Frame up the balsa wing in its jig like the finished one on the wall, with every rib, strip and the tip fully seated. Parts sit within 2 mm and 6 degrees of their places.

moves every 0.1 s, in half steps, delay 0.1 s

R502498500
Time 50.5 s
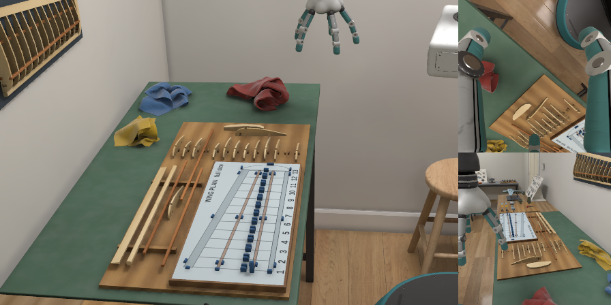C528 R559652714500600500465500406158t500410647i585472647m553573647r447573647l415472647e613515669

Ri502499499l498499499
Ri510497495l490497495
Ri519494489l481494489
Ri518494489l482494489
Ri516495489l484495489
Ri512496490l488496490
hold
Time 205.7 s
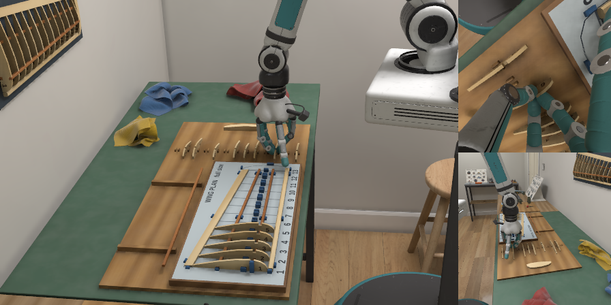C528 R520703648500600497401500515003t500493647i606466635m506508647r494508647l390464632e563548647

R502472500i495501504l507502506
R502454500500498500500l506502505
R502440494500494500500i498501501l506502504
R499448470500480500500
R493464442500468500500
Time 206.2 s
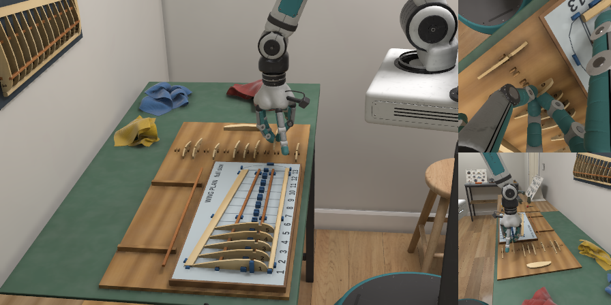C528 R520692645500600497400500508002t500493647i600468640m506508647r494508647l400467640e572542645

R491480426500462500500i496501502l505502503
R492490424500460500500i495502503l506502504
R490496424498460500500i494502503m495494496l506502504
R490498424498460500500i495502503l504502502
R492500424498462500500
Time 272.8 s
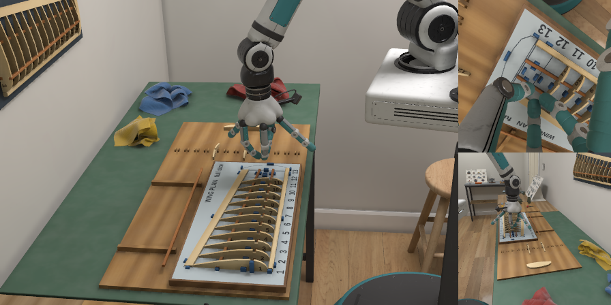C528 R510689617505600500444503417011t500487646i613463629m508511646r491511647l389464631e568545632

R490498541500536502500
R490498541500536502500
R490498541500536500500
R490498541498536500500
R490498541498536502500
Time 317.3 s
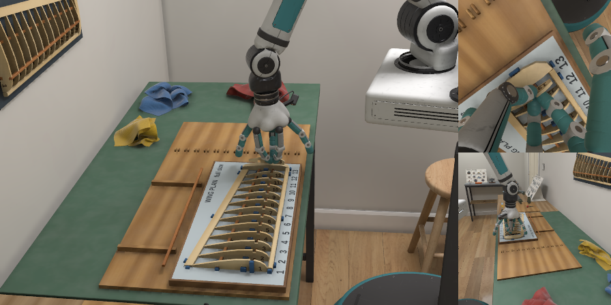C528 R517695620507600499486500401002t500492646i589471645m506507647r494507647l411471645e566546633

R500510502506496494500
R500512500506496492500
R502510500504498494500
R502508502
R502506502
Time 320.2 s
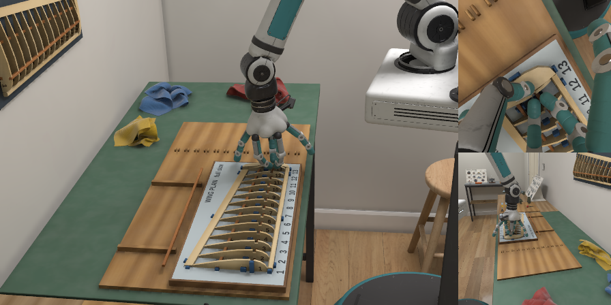C528 R517697621512599503488504401012t500487647i599468640m509512647r491511647l401468640e562549632

R504476502i510497492l490496492
R502482502t500499500i506498495l493497494
hold
hold
Ri504498496l499500499
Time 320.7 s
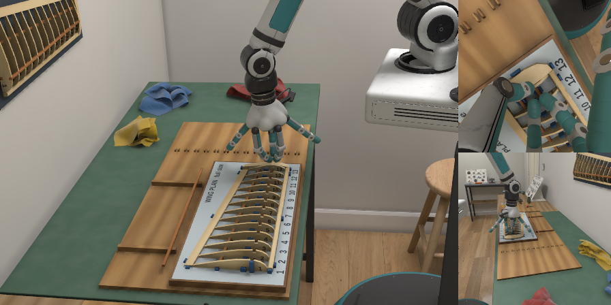C528 R517694621512599503488504401012t500486646i610465632m508512647r491511647l388463630e565547632

R502496500500498500500t500499500r500501500
R496486496500490500500i503499497
R488474491500482500500i501500499
R475474479500472502500
R463480470498466504500
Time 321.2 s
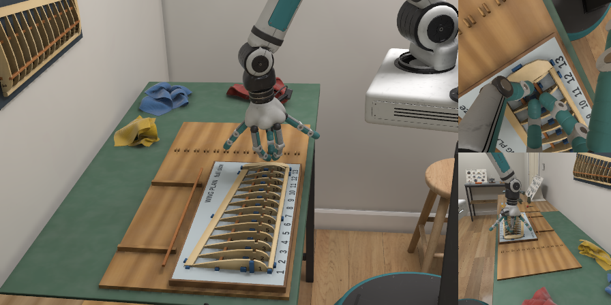C528 R516691620512599504495504400013t500485646i613463629m508512647r491512647l388463629e566546632

R458490466498462504500
R456494466498462502500i502499498
R456496466498462502500
R454496464498462504500
R456498466498462504500i500500499
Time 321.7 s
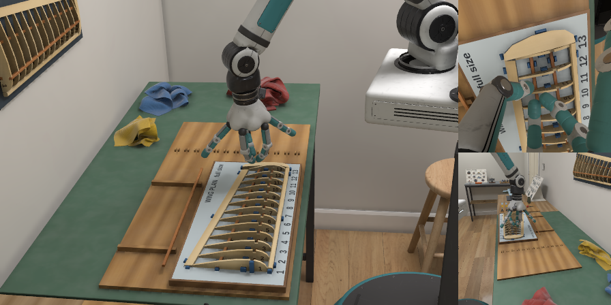C528 R502689610507600506532503405013t500485646i613463629m508512647r491512647l387463629e562550627

R456498466496462502500
R456498466496462502500
R454498466496462502500
R456498464496462502500i501500500
R456498464496462502500i500500501
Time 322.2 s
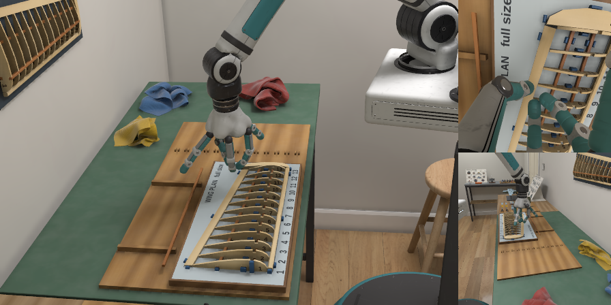C528 R490689600504600505564502423013t500485646i612464629m508512647r491512647l387463629e556556622

R456498466496462504500i500500501
R456498466496462502500
R456498466496462502500
R454498466496462502500
R456500466496462502500i501500499
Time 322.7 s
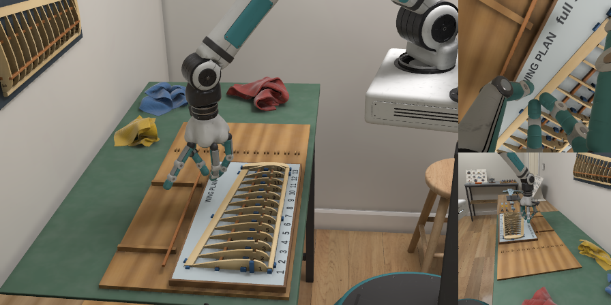C528 R477689590501600503587501450013t500485646i612464630m508512647r491512647l387463629e550563618

R456504466496462502500
R458512468496462500500
R463522472496464500500i502499498
R477534483498474500500
R492538492498488502500
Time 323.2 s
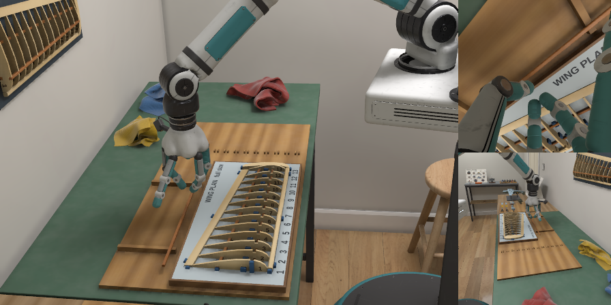C528 R466692582501600501598500480013t500485646i611464631m508512647r491512647l387463629e544572615

R502526500498496502500i501500499
hold
hold
hold
hold
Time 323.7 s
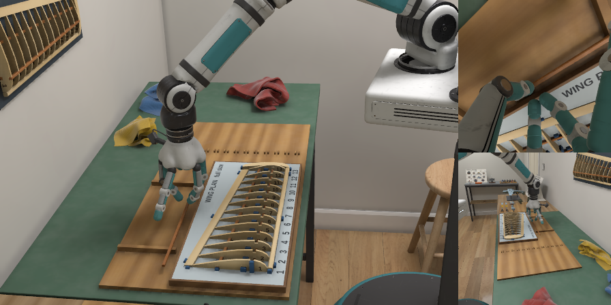C528 R465698581500600500599500486013t500485646i613464629m508512647r491512647l387463629e542576614

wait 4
R502514504
R500528504
R498530504
R500520502
R502510502
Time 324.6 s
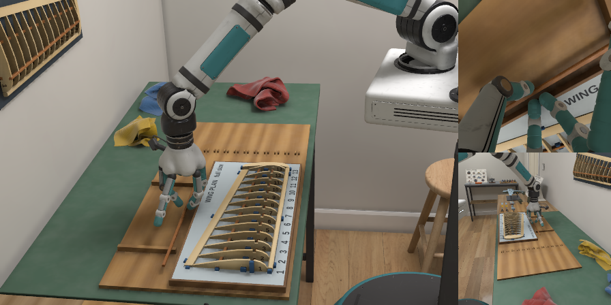C528 R465703582500600500599500486013t500485646i613464629m508512647r491512647l387463629e540579614

hold
hold
Rt500501500m499498500r501499500
Rt500505500m497496500r503496500
Rm497495500
Rt500505500m496495499r503496499
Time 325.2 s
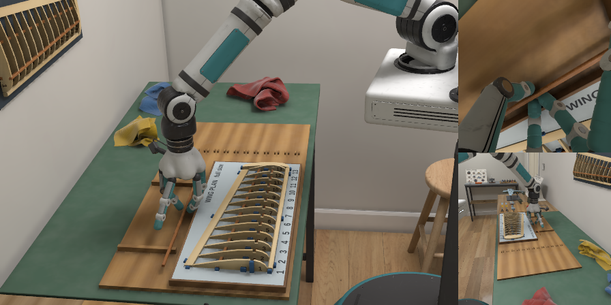C528 R465704582500600500599500486007t500488647i613464629m507509647r493510647l387463629e540580614

Rm495494501r504495500
Rt500501499m498498498r503497499
Rt500505497i498500502m496495496r504496497l502501501
Rt500508495i494502505m495493493r505494494l506502505
Rt500510495m494493494r506494494l506502505
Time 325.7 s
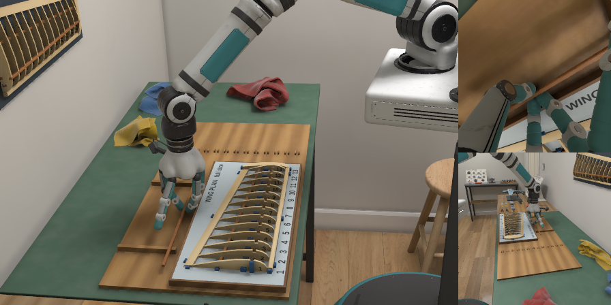C528 R465704582500600500599500486005t500489647i613464629m506507648r493508648l389464630e540580614

Rt500509495i494502505l506502505
Ri494502505r506493495l506502505
Ri494502505m494492494l506502504
Ri494502505l506502504
Ri502499498l498499498
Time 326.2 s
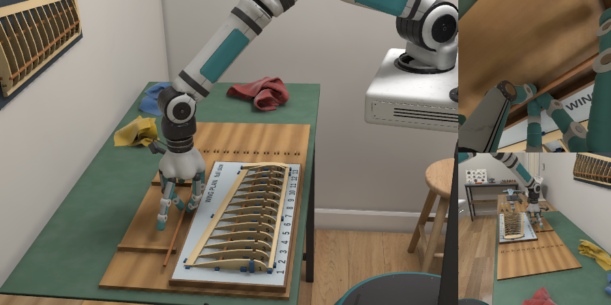C528 R465704582500600500599500486004t500490646i602467638m506507647r494508647l399467638e540580614

Ri502499498m496495497r504496497
Ri502499498
Ri502499498l496499497
Rr504495497l496499497
hold
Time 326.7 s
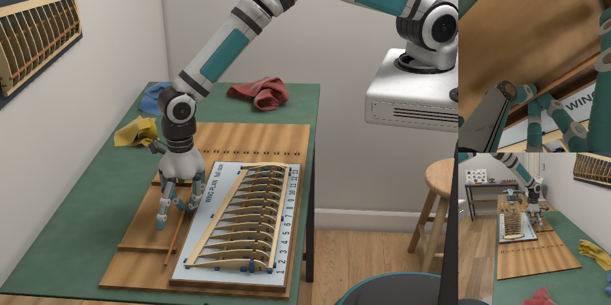C528 R465704582500600500599500486004t500490646i605466636m506508648r494508647l394466634e540580614

Ri502500498m497496497r503495497l497499497
hold
hold
hold
R502488500
R502476500
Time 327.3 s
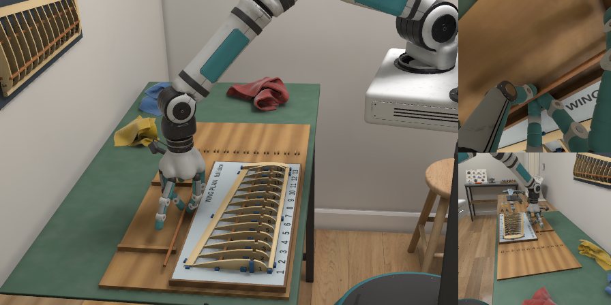C528 R465704582500600500599500486004t500491646i607466634m507509648r494509647l391465631e540579614

R502458500
R506446502
R518432499
R536426498
R564444495
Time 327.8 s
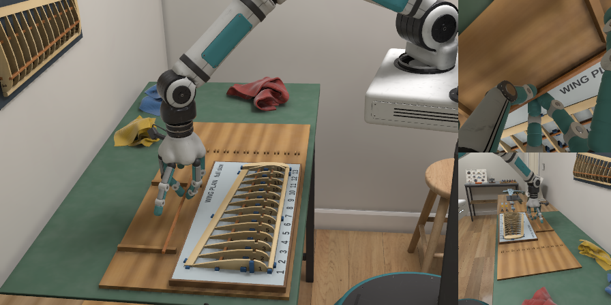C528 R467691581500600500599500486004t500491646i607466634m507509648r493509647l391465631e547569615

R588470492
R598488489
R600494491
R602498491
R602502491
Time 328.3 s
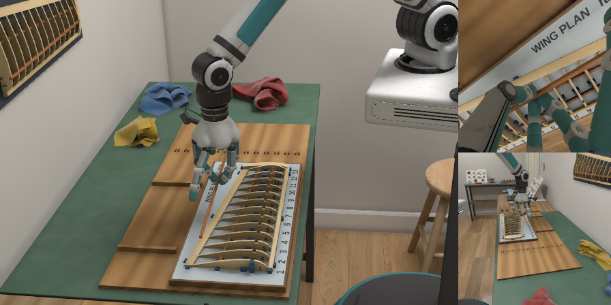C528 R490685579499600500599501486004t500491646i607466634m507509648r493509647l391465631e561555616

R598510491
R586518492
R556528495
R526534499
R508524502
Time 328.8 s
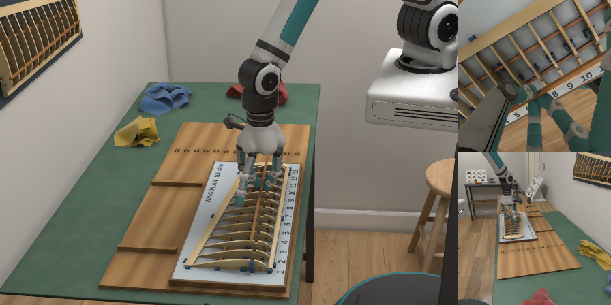C528 R510689577499600500599501486004t500491646i607466634m507509648r493509647l391465631e567551614

R502508502
hold
hold
R502506496498502500500
R500514494496502500500
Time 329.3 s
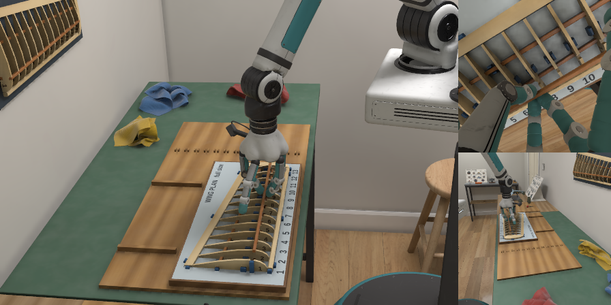C528 R511693577500600500599500485004t500491646i607466634m507509648r493509647l391465631e566552613

R500516494496502500500
R500512498
hold
R502500500
hold
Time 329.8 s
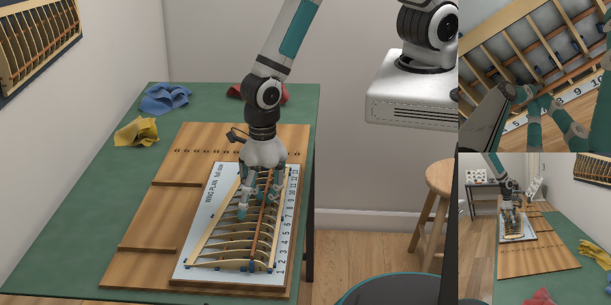C528 R510696575500600498599500484004t500491646i607466634m507509648r493509647l391465631e564554612

hold
R504500502
R504504502
R504508500
R502508498
R502506500
